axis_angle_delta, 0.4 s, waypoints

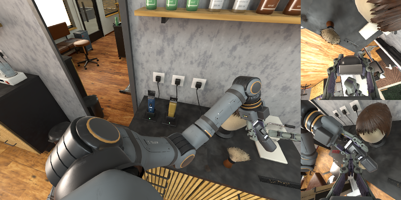R 618 16 307, -7 81 -58, 76 -34 -56, 0. L 635 54 255, 23 -50 -83, 96 -3 28, 43. Camera 105 68 710, 42 60 -68, 82 -58 0

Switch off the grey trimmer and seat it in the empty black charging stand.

right position: 0.5 1.5 -2.2; rotation: -0.85 -0.06 -0.52 0.1; gripper: 0.0
left position: 0.0 0.0 0.1; rotation: -0.98 -0.13 -0.12 0.1; gripper: 3.4
